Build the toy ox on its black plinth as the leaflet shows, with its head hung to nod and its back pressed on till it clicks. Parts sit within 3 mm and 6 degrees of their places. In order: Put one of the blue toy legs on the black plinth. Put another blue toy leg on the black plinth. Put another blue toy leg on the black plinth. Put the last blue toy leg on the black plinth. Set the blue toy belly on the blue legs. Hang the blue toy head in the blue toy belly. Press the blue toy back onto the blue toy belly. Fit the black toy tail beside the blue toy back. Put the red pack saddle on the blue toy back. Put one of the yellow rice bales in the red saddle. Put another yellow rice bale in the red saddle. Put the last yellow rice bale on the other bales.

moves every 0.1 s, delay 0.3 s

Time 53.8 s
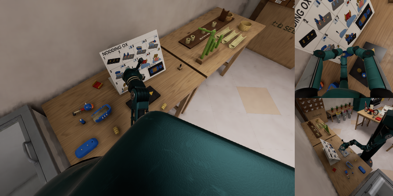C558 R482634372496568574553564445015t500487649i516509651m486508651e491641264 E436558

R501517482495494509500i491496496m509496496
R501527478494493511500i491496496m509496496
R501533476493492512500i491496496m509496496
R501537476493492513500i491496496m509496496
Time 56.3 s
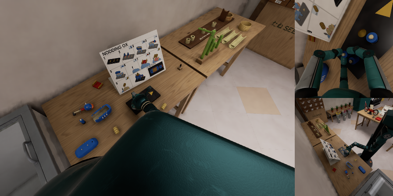C558 R481671354459572556544569443015t500487649i516509651m486508651e493644248 E436558

Ri497499499m503499499
R500499500t500499500i501500500m500500499
Rm499500500
Rt500498500i501501500m499501500
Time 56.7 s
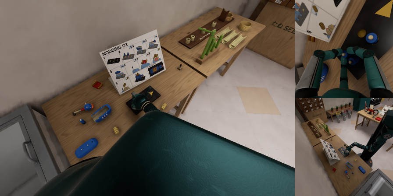C558 R482672354459572556544569443015t500487649i516509651m485508651e494644248 E436558

Rt500497500i502501499m498501500
Rt500496500i503502499m497502499
Ri502501500m497501500
Rt500495502
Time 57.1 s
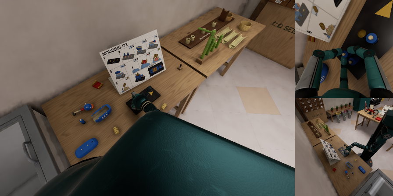C558 R482671354459572556544569443019t500486649i518510652m484509651e493644248 E436558

Rt500494502i501501501m498501501
Rt500494502i501501501m498501501
Rm498501501
Rt500498501
